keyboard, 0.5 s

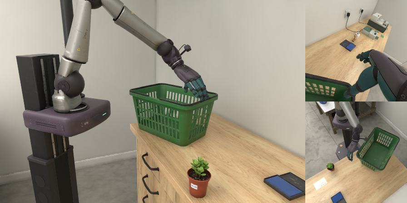R 186 232 921, 27 95 17, 58 -1 -82, 96, tips 15 -12 123, 21 106 124, 4 106 125, -13 106 122, -27 102 104. Camera 527, 0 28 96, 100 0 0

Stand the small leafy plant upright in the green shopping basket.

> a20 f6 s81 e19
